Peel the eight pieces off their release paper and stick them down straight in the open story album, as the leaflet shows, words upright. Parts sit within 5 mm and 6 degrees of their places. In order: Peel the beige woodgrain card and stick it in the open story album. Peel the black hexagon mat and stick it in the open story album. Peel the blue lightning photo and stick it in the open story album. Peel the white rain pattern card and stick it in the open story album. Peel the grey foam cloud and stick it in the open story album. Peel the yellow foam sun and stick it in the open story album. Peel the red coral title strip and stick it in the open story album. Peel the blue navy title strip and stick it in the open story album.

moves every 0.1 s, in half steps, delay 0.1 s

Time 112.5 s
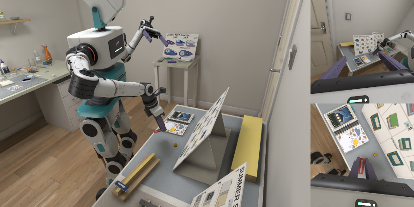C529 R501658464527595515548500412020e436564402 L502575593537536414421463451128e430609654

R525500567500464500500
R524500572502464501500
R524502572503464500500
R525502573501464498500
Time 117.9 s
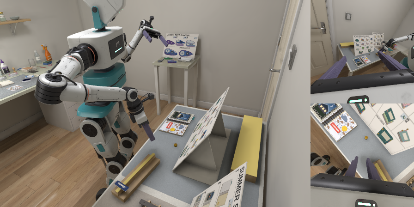C529 R485657443530595507523500403033e411563397 L502575593537535414421463451128e430609654

R460496420500538500500
R457498420499538502500
R458498419499536502500
R458496419499536502500
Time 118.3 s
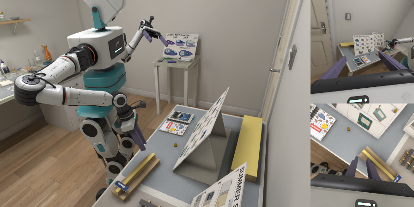C529 R476656425531595499495500400033e393564398 L502575593537535414421463451128e430609654

R457496417500536500500e435506522
R455498413500536500500e438506521
R453498412500536500500e444510524
R451498412499536502500
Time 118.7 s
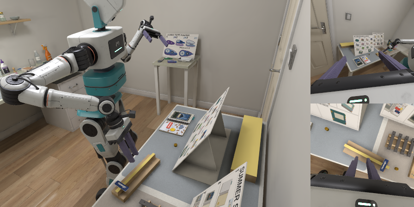C529 R466655406529595491468501405033e378565402 L502575593537535414421463451128e430609653

R455496413497534500500
R458498419497532500500
R465498435500524500500
R475498456500516500500
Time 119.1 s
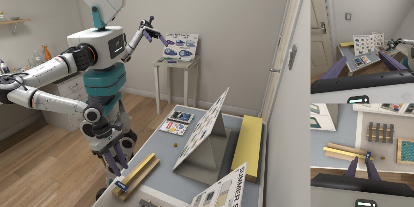C529 R456655388526595483445500416033e369566407 L502575593537535414421463451128e430609653

R488498477
hold
hold
R500500500
R500504500
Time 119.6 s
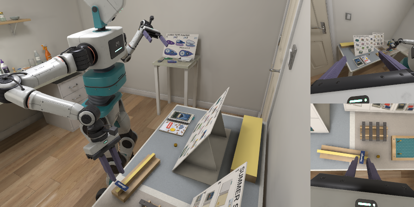C529 R454654384525595482442500419033e367565408 L502575593537535414421463451128e430609653

R500522500500502500500
R500540500e514506493
R501544498
R501540498
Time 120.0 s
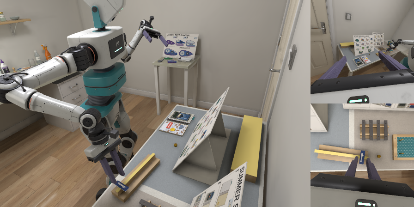C529 R454659384525595482441500419033e368566407 L502575593537536414421463451128e430609654

R500532500499500502500
R500522500
R500510500
hold
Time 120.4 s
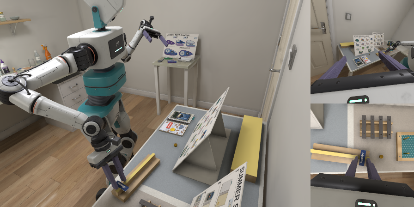C529 R454666384525595481441499419033e372566405 L502575593537536414421463451128e430609654

hold
R500500500500500500483
hold
hold
hold
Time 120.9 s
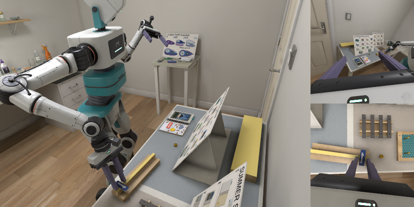C529 R454666384524595481441499419031e372566405 L502575593537536414421463451128e430609654

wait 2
R502500501500500500496
hold
R500500500
hold
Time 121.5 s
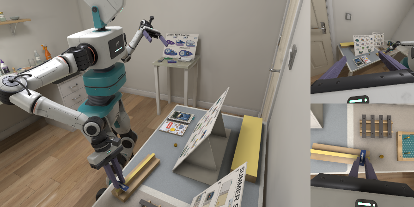C529 R454666384524595481441499419020e372566405 L502575593537535414421463451128e430609654

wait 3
R500496500
R499492502
R502480507500498500500
R507468514500492500500
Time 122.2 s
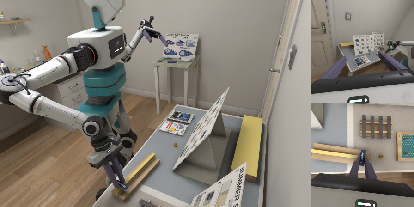C529 R454665384525595481441499419020e372566405 L502575593537536414421463451128e430609654

R518466535500484500500
R527474559500476500500
R535482573500468500500e514500493
R539490582502464501500e522506489
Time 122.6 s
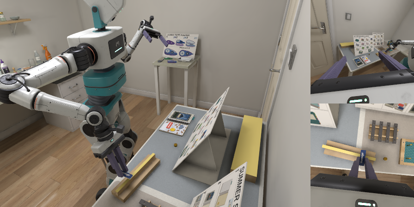C529 R458659394527595485453499412020e371565406 L502575593537536414421463451128e430609654

R540496583503462500500
R539500582501462498500
R536502579500464500500
R536502576500464500500
